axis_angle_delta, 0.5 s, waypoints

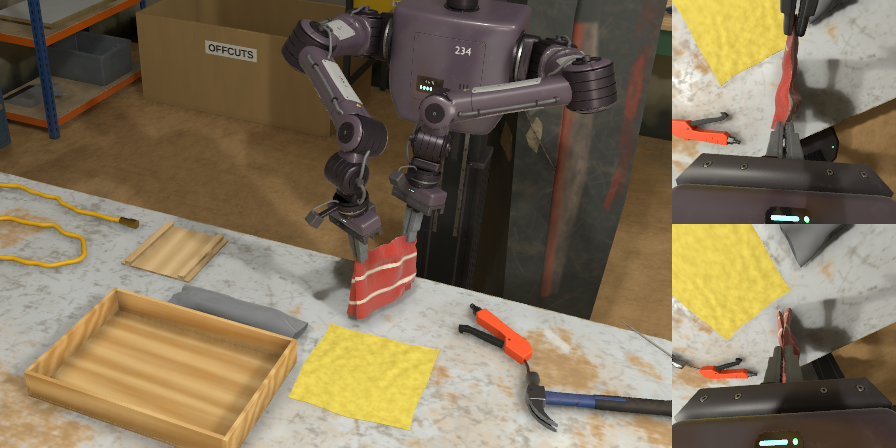R 552 -38 172, -19 11 -98, -49 -87 0, 4. L 436 29 170, 17 -9 -98, -49 -87 0, 3. Base. Camera 1888 413 1114, -80 -30 -53, -37 93 3

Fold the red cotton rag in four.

right position: -0.1 0.0 -0.1; rotation: -0.41 -0.69 0.59 0.1; gripper: 0.5
left position: -0.2 0.0 0.0; rotation: 0.37 0.56 0.74 0.1; gripper: 0.4
base: 0.0 0.0 0.0
